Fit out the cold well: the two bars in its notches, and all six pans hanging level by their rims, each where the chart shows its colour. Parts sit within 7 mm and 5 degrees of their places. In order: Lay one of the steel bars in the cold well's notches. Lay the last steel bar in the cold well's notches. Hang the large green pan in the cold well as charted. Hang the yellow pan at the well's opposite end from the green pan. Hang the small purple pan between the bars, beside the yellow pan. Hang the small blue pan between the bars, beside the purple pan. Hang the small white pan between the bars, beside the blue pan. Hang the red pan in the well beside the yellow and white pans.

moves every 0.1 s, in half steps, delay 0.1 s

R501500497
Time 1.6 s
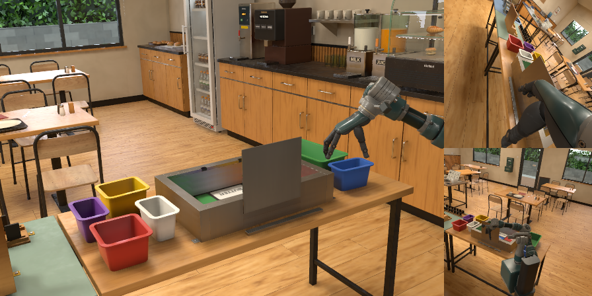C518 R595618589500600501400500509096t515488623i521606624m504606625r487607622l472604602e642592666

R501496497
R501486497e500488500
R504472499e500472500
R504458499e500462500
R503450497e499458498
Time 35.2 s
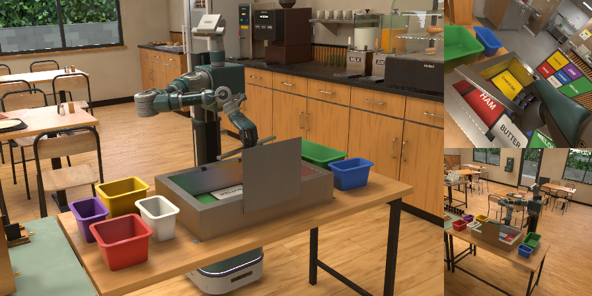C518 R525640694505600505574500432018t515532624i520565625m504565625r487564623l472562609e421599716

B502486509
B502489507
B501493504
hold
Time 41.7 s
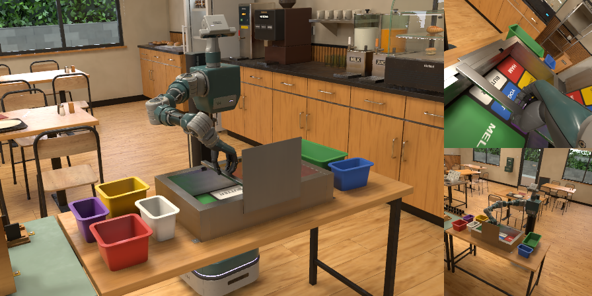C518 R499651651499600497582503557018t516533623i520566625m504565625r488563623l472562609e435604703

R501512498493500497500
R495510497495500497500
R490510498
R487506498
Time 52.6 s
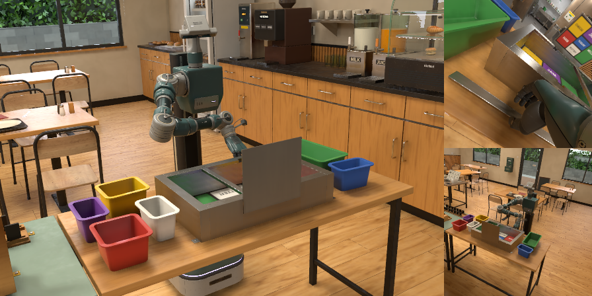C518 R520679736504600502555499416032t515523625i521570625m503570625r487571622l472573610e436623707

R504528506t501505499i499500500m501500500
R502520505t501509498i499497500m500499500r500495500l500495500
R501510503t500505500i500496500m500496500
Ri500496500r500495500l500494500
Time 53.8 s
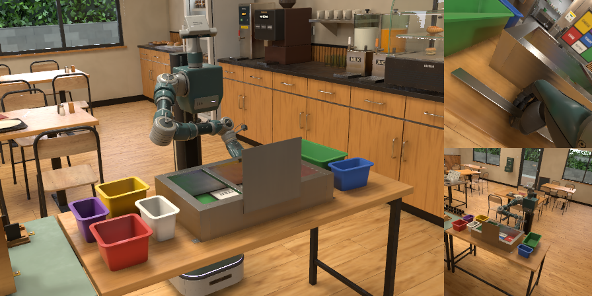C518 R521685737506600502556499417021t515525624i521561626m504560625r487558622l472556610e436627709

Rt500504499i500498499m500501500r500499499l500502499
Rt500509499i500496499m500500499r500499500
R499498502t501514497i500494498m500499499l500503500
R499474502t501514497i500493498m500497499e503480493
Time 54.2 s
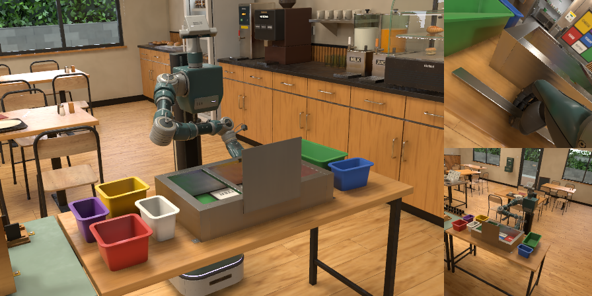C518 R521685737506600503556499417020t515525624i521560625m504559625r487558621l472554609e436627709

R499446502t501514497i500492498m500495499r501497499
R500416506l500499500
R498400510t500513497e509452484
R495390513e512448486
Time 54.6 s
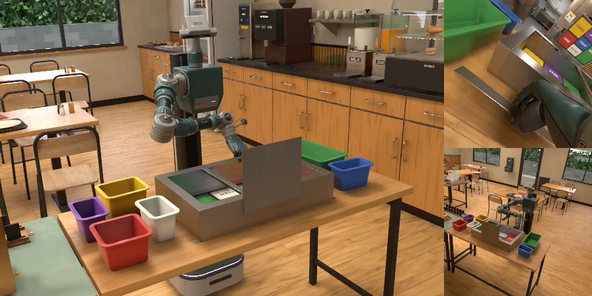C518 R521676738506600503556499417018t516527624i521560625m504559625r488558622l472557609e436622707

R494390515e512446486
R488402514499494502500e503450488
R485420509499486502500e487452490
R483446499500478500500e458462491
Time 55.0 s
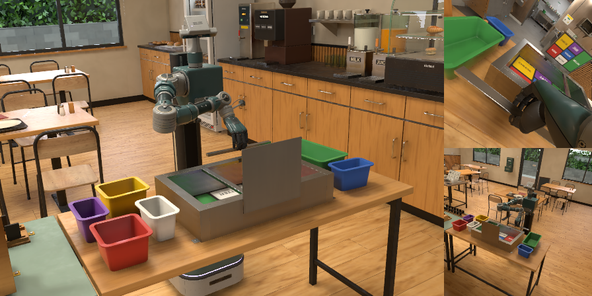C518 R519654740506600503557499418018t516527625i521560626m504559625r488557622l472556609e439611704

R486468492500472500500e444472494
R492486484500466500500e432480498
R501494477498462499500
R508500471498460499500
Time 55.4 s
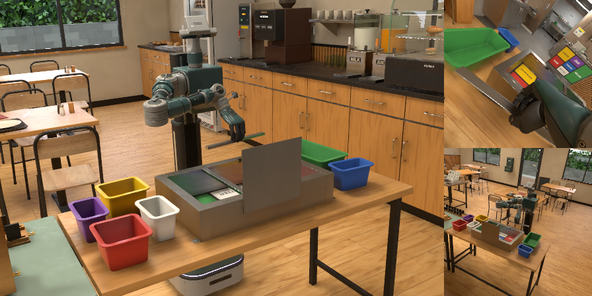C518 R516646739505600504571499430018t516527625i521560626m504559625r488557622l472556609e429605703

R512500470499460502500
R515500469499460502500
R517500470500460500500
R515500469500460500500
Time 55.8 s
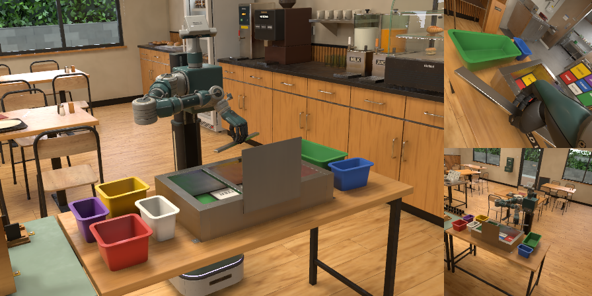C518 R518646732503600504588499453018t516527625i521560626m504559625r488557622l472556609e419603704

R515500469500460500500
R516500467498460499500
R516500467498458499500
R515498469500458500500
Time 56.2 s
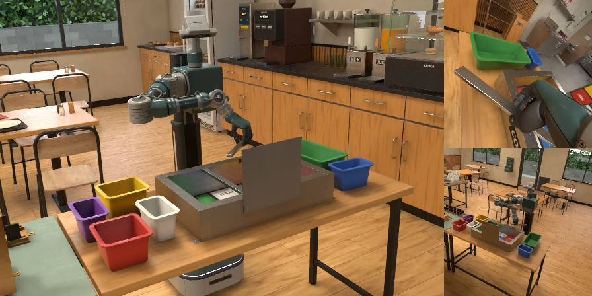C518 R521646725502600504598499480018t516527625i521560626m504559625r488557622l472556609e415602704

R515498469500460500500
R515498469498460499500
R513500469498460499500
R513500469500458500500
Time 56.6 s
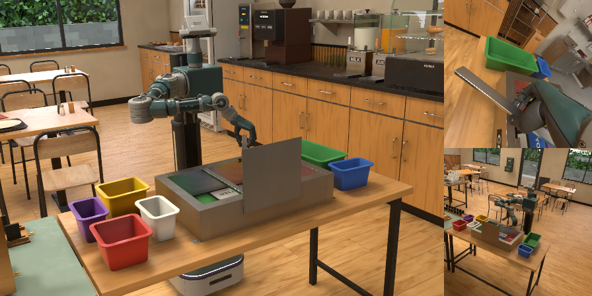C518 R524646718501600504600499508018t516527625i521560626m504559625r488557622l472556609e417602704

R513500469500458500500
R516498467498460499500
R514500467498460499500e541502495
R515500459498464499500
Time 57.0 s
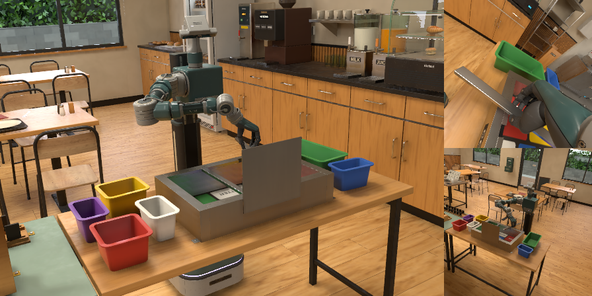C518 R526646711500600504594499533017t516527625i521560626m504559625r488557622l472556609e423605703

R518504447498470499500
R522510431499478502500
R525516417499486502500
R527518407t498513496
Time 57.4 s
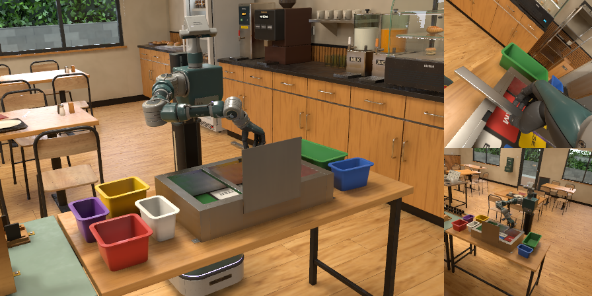C518 R530648699499600503583499555017t516527625i521560626m504559625r488557622l472556609e433605703

R525518407498498499500
R520514424
R515510448
R508504469
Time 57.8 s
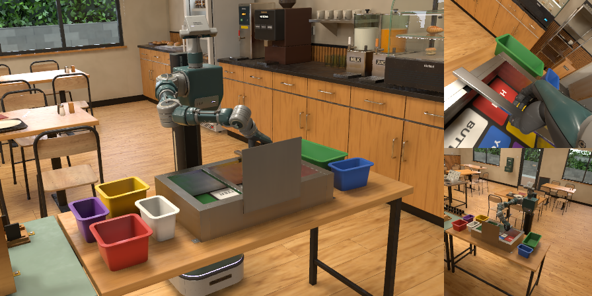C518 R535652681499600503582499558018t515527624i521559625m504559625r488557622l472556609e447607704

R505502483
R503500493
R503500497
hold
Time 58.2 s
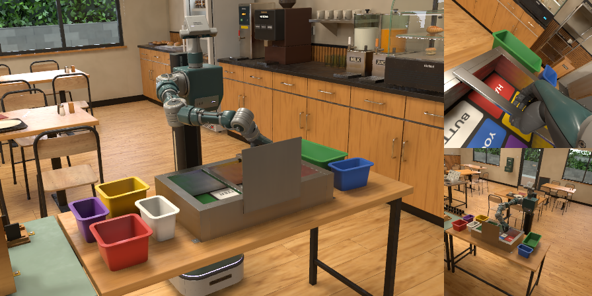C518 R537653676499600502582499558018t515527624i521559625m504559625r488557622l472556609e452606705

R499498502
hold
Rt500514497r500498499
R501498503
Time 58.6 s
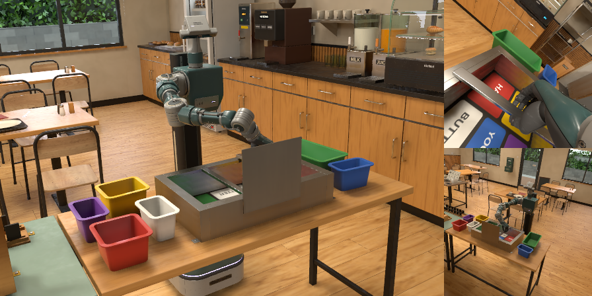C518 R537653675499600502582499558018t515527624i521559625m504559625r488557622l472556609e453606705

R504500502497502497500e501496498
R507500499493504495500
R503504497493504495500
R499510497494502498500
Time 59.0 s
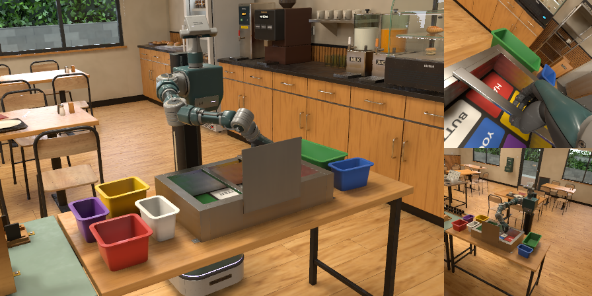C518 R537653675500600501582499557018t515527625i521559625m504559625r488558621l472556609e452606705

R493510497496500498500
R488506497500500500500
R491504505504502502500
R498504510507504505500
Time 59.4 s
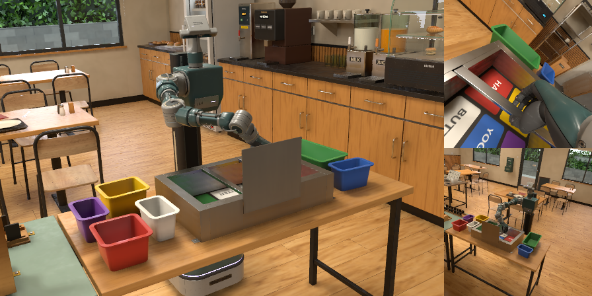C518 R536655673502600498583499556017t515527625i521560626m504559625r488557621l472556609e450607705

R503504510507502505500
R504506506507500505500
R504504506506498502500
R505502509504496502500
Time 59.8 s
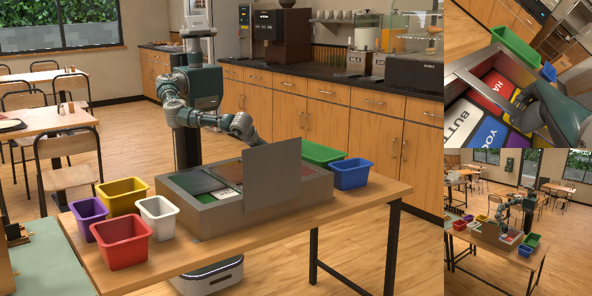C518 R536657674499600503584499555018t515527625i521560626m504559625r488557621l472556609e452607705

R505500509
R507500509500496500500i499492497m501495498r500499500
R506500507500494500500
R506500507
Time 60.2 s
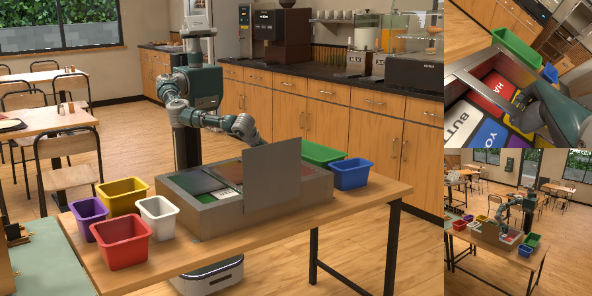C518 R537657675499600504583499556018t515527625i521559625m504558625r488557621l472556609e455608706

R500498504500500500500
R496498500498506499500
R496502498
R498504499
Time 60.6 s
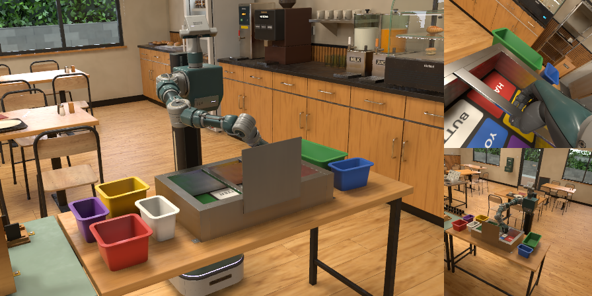C518 R537657675499600504582499557017t515526625i521559625m505558625r488557621l472556609e455608706

hold
hold
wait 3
R498498504
hold
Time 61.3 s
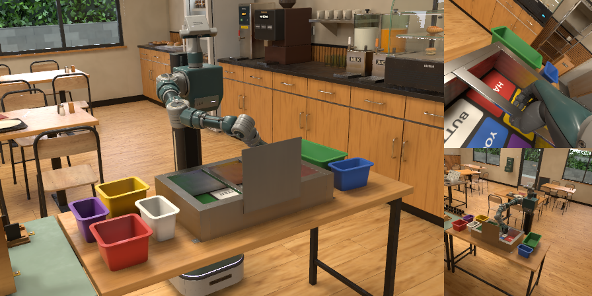C518 R537658674499600504583499556018t515526625i521559625m505558625r488557622l472556609e455608706

hold
hold
R500502504497500501500t500507498i500497499m500498499
R500504506497500503500t500499500i500499500m500499500r500499500
Ri500501500m500501500r500501500l500501500
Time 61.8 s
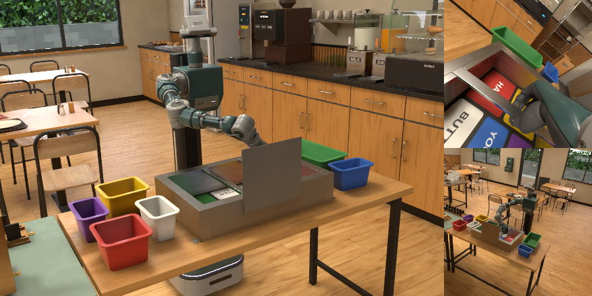C518 R537658674499600504583499556018t515526625i521559625m505558625r488557622l472556609e454608706

Rt500499500i500502500m500502500r500502500l500502500
R500498504t500498500i500503500m500503500r500503500l500503500
Rt500497500i500503500m500503500r500504500l500504500
R501496503t500494500i500509500m500510500r500509500l500512500
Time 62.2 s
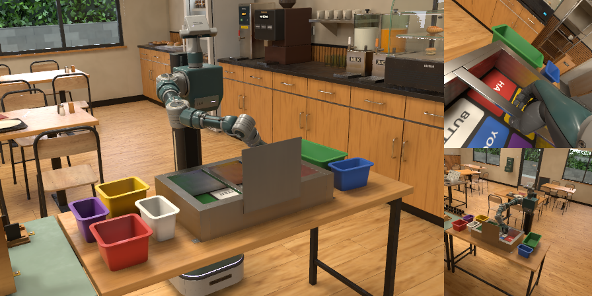C518 R537659675498600503583501556023t515523625i521562625m504561625r487560622l472558609e454608706

Rt500497500r500509500
Rt500501500r500509500l500509500
Ri500503500m500503500l501507500
R500496504t500506499i500499500m500499500r500500499l501502500
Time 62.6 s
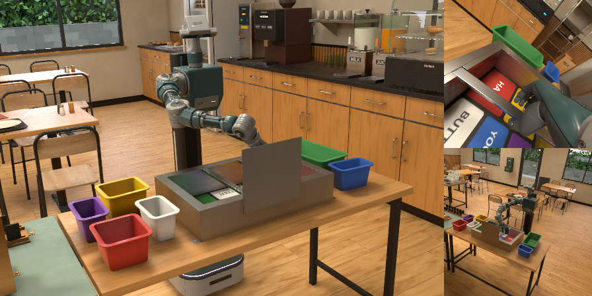C518 R537658675498600503583500556034t515521625i521570625m504570625r487570622l472570609e455608706

R501478507t500504500r500498500
R506458511i500498500
R516446524500498500500t500501500
R526448537501498498500e510478497
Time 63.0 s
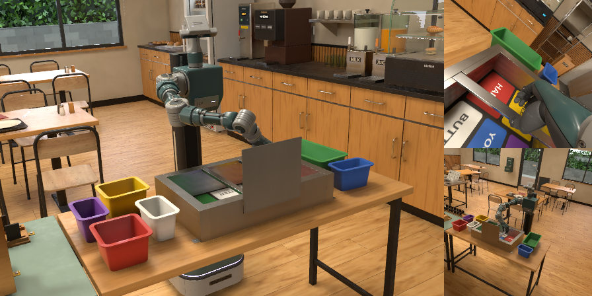C518 R538653676498600503583500556029t515525625i521569625m504569625r487569622l473571609e454607706

R542458556502496496500e513484501
R551470571502496496500e516488502
R559480583502496496500
R562484586502496494500
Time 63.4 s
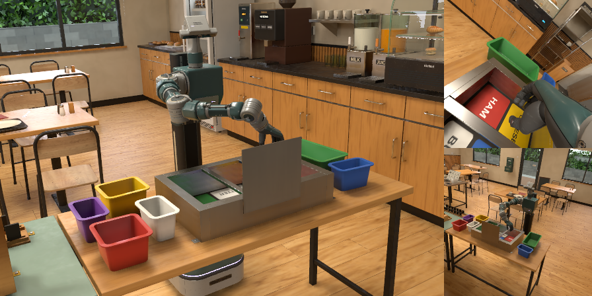C518 R547645687500600504581498558028t515525624i521568625m504569625r487569622l473571609e456603706

R564486587500496494500
R565488585500496494500
R564490587502496494500e541500515
R564492587502494494500e544500518
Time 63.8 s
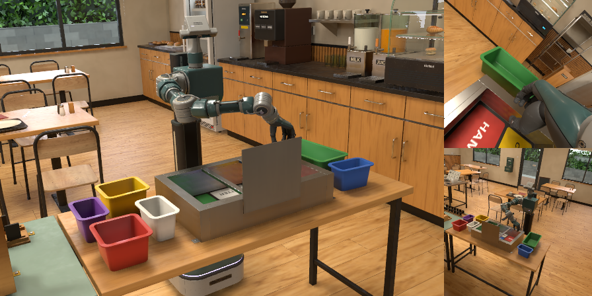C518 R560643705504600505579494561028t515525624i521568625m504569625r487569622l473571609e461604707

R563502584500494494500e544504520
R559518578500496494500e543516522
R551534571502496494500e540524523
R544544561502496494500
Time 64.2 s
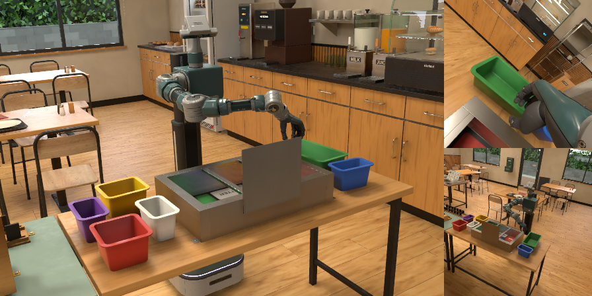C518 R573644721507600506577491563028t515525624i521568625m504569625r487569622l473571609e470604711

R533542546502496494500
R523534533
R513522521
R507514514
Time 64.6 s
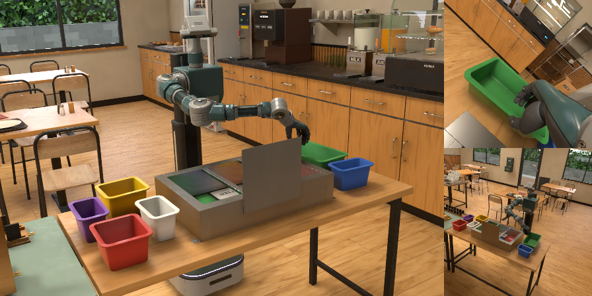C518 R579652730510599507575488565028t515525624i521568625m504569625r487569622l473571609e476610715

R503506508
hold
R499500502
R499500502
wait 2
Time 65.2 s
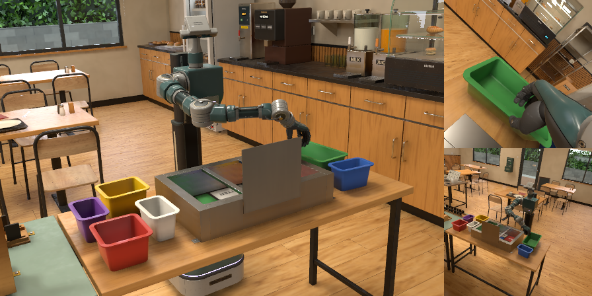C518 R580654731510599507575488565028t515525624i521568625m504569625r487569622l473571609e477611716

R499512502501500498500
R499526502
R498538504
R500540504
R498540504
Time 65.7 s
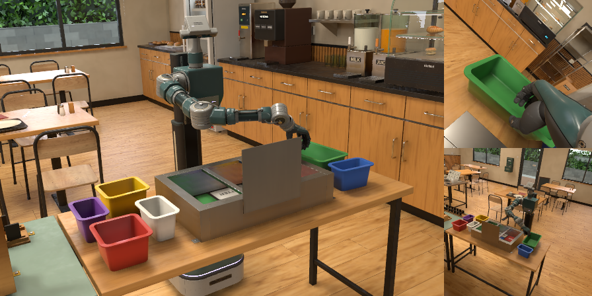C518 R580658731511599508575487565028t515525624i521568625m504569625r487569622l473571609e477614717

R501532503t500503500i500497500m500497500r500497500l500498500
R505518504t500505500i500495500m500495500r500495500l500495500
R508506508r500495500
R507500509t500505500i500495500m500495500r500495500l500495500e511494505
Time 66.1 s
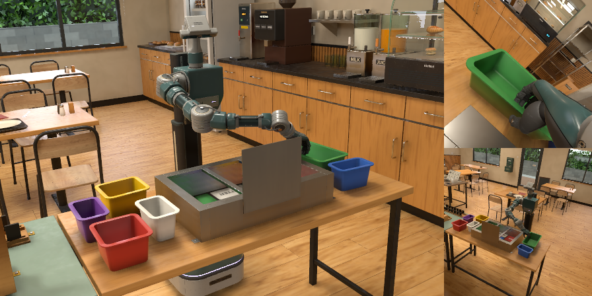C518 R580665731510599508575487565024t515527624i521566625m504566625r487566622l473569609e477618718

R506498507t500504500i500495500m500495500r500495500l500495500
Rt500504500i500495500m500495500r500495500l500495500
Rt500504500i500495500m500495500r500495500l500495500
Rt500499500i500495500m499495500r500495500l500495500
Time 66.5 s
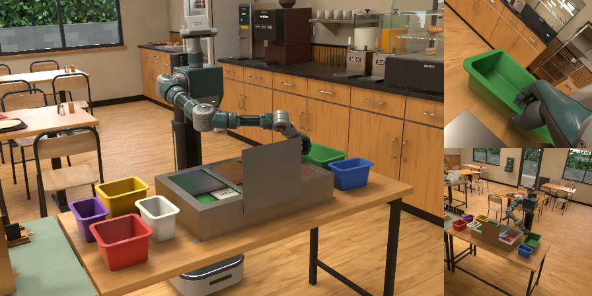C518 R582665732511599508575487565013t515532625i521560625m504560625r487560622l473563609e479617719

Rt500499500i500495500m499495500r500495500l500495500
Ri500499500m500495500r500494500l500494500
Rt500502500i500499500r500495500l500494500
Rt501515495i500493497m501498498r500496500
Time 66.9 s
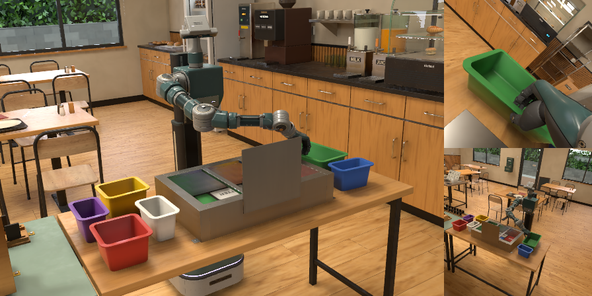C518 R582665732511599508575487565009t515531625i521557626m504555626r487554622l472557610e479617719

Rt503527489i499486494m500495496
Rt504535484i499481492m500492495r501494497
Rt503531486i499482492r501493497
R498496504502500496500
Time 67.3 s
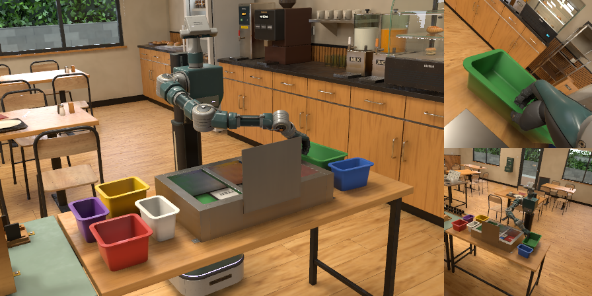C518 R582665732511599508575487565004t516536623i521556625m504554625r487552623l472552609e478617719

R497490503506498490500i494482492
R496482500513498484500m501494497
R494476498517500481500
R493474497520500478500t500525488i495482491
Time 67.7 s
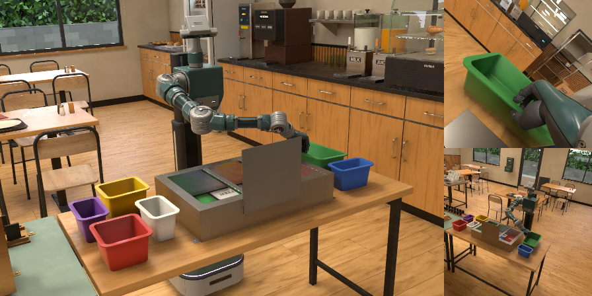C518 R582663732518597514573477564000t518539622i524554625m504552624r487550622l472552609e475620718

R493470497521500474500
R494460498521500474500t500523489i495481491m500494497r501495497l501497499
R496446500518500477500
R497430501513500484500e489494491
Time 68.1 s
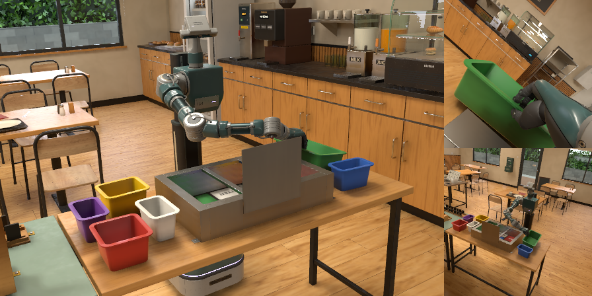C518 R581657731534590527568456559000t518540622i526553625m504552624r487549622l472553610e469627717

R497412501508500490500e495476487
R500400500505500493500t499524489i495480490r501495498l502500500e500462485
R499400502503500497500e504456484
R501410503e505454487
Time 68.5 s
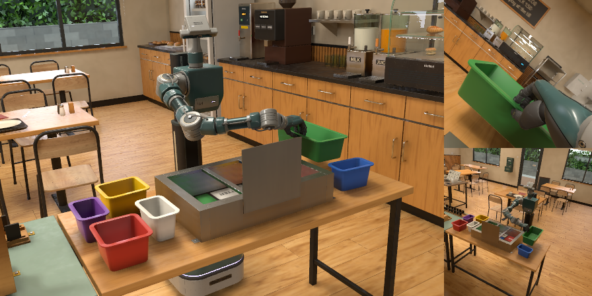C518 R580640731542585533563447556000t518540622i524554625m504551624r487548621l473551609e467623715

R500422504t499523489r501497498l501498499
R501446503l499499499
R499474502
Rr501496498
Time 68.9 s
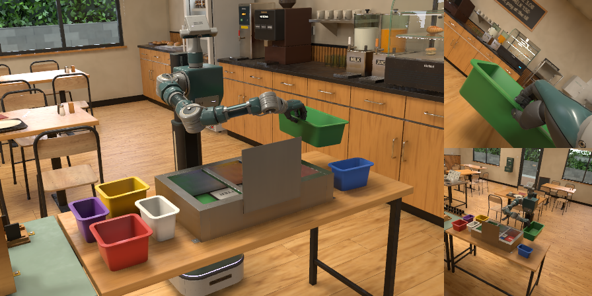C518 R580624732542584534563446556000t517541622i522554625m504551624r487548621l474551609e468615712

hold
hold
R500498504501500498500t499522490r501495498l502500500
B501500500
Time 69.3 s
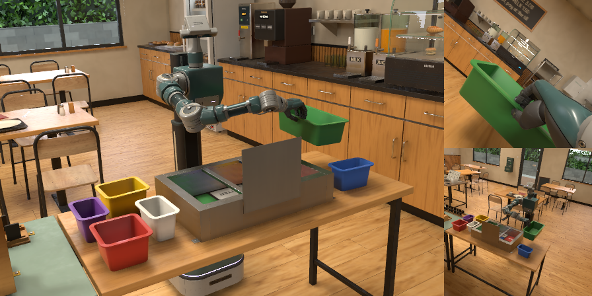C518 R580624731542584534563446556000t517541622i522554625m504551624r487548621l473551608e468615712

B505494499
Rt498522490m501496498r501497498 B514484498
B524471498
B532461497
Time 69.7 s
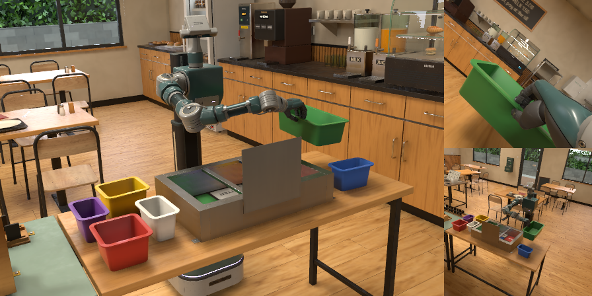C518 R580624730542584534563446556000t517540622i522554625m504551624r487548621l474551609e467615709

Rr501495497 B537454496
B539451496
B538453497
B533459497
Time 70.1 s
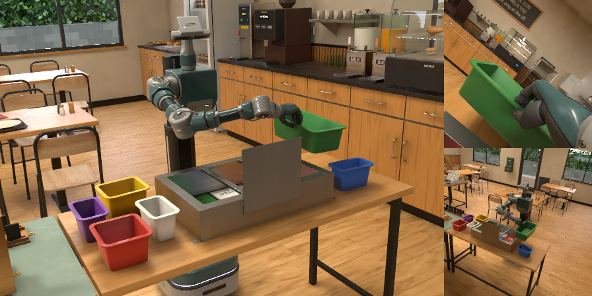C518 R571624705542584534564446555000t517540622i522554625m504551624r488548621l474552609e458615688

B526468497
B517479498
B508490500
hold
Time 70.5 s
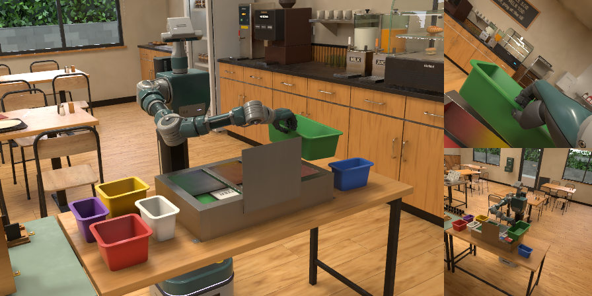C518 R563624687543584534564446554000t517540622i522554625m504551624r488548621l474552609e450615670

Rt497521490l501499499
hold
hold
Ri498479489r501495497l501501500
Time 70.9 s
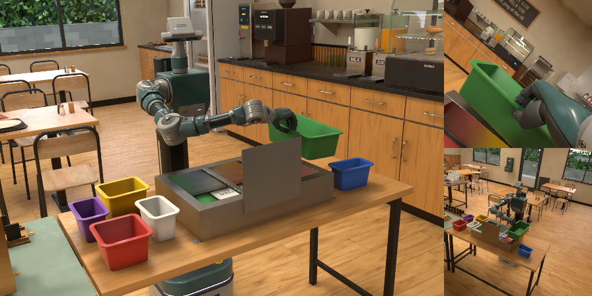C518 R564624688542584533564446555000t516540622i522554625m504551624r488548621l475551608e450615670

hold
hold
Ri500481491l497502501
hold
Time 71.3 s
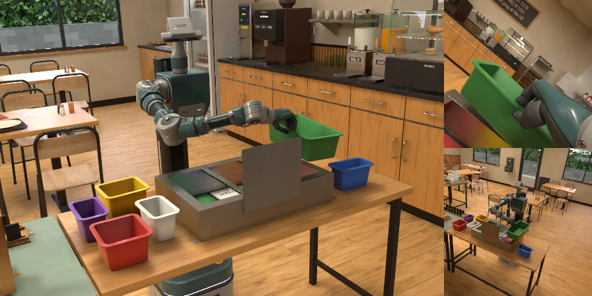C518 R563624687542584534564446554000t515540622i519554625m504551624r487548620l475552608e450615670

R499498502
R490498498
R469498486i498480490r502493497l500499500
R443498471
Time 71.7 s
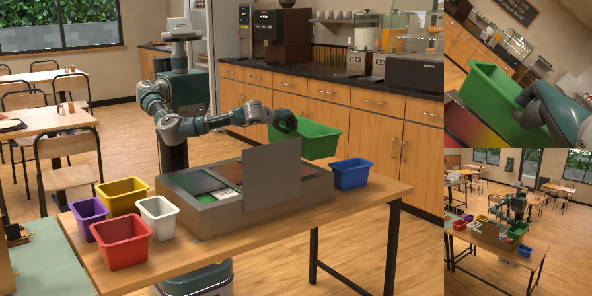C518 R563624687542584533564446554000t515540622i521554625m504552624r487549621l472554609e449615670

R422498459
R411496452l501498499e426506480
R406498450501498498500e423504483
R404498450
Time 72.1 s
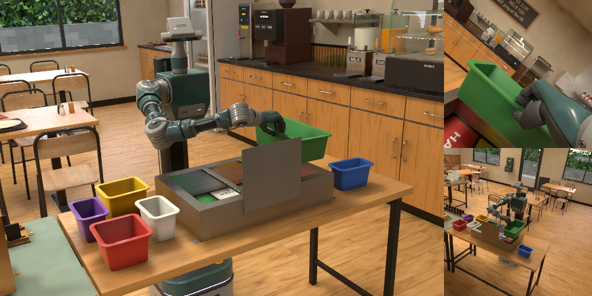C518 R548624678543584533564446554000t515540622i522554625m504551624r488549621l472553609e437617666

R402498449
R402498449
R402498449e431500497
R403498447500498500500e432494499
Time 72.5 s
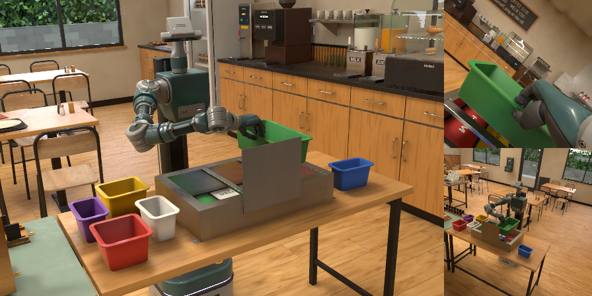C518 R528624667543584534564445554000t516540622i522554625m504551624r488548621l473552609e420619664

R403496447e437492501
R403498447e440494505
R403498447
R403500447
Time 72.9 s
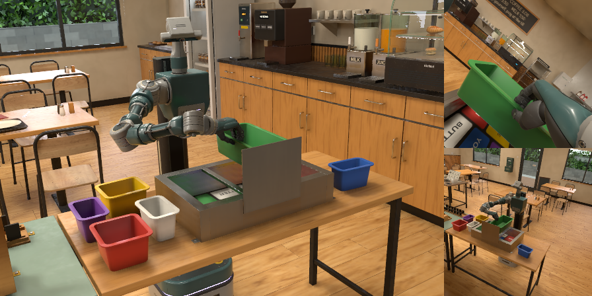C518 R510624657543584534563445555000t516540622i522554625m504551624r488548621l473552609e406617664

R404502448500498500500
R404508448e463492507
R404514448t499521491i497479489m500496498l501500500e466490506
R406518450503498499500e472492506
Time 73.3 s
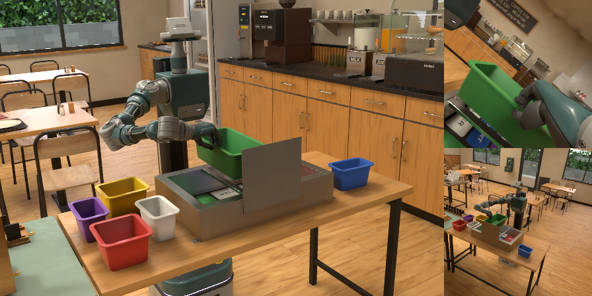C518 R487625644543584534563445556000t516540622i522554625m504551624r488548621l473552609e396616666

R411522453
R422520459
R441516469
R462508481
